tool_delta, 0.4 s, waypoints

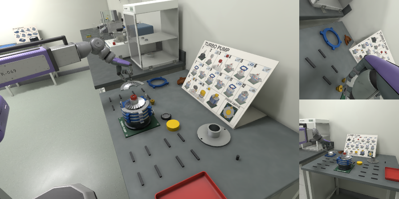R -157 379 803, 13 94 -31, 93 -1 38, 0, tips 15 36 120, 16 60 122, 7 33 70, -8 29 65, -17 31 57. Base. Camera 516, -6 54 84, 99 11 0

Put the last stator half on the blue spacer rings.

R436469511499499500500t506535479i508462480m500500500r500500499l500499501 B500500500
